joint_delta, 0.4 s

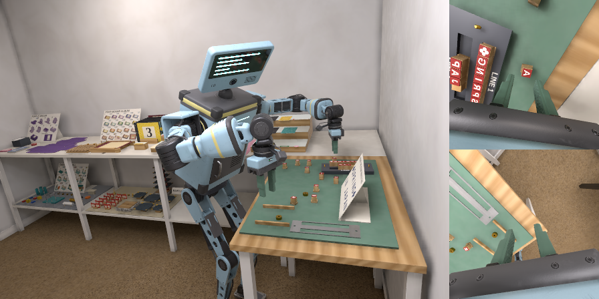R joints 114 54 -77 85 -90 104 39, 540 -373 214, 0 1 -100, -14 -99 -1, 36. L joints 96 77 -79 107 -94 87 61, 437 438 85, 1 -1 -100, -51 86 -1, 36. Torso joints 446. Base. Camera 1054 -1118 633, -64 71 -29, 76 64 -11

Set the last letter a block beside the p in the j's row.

L478503492502487473505500 B500500500
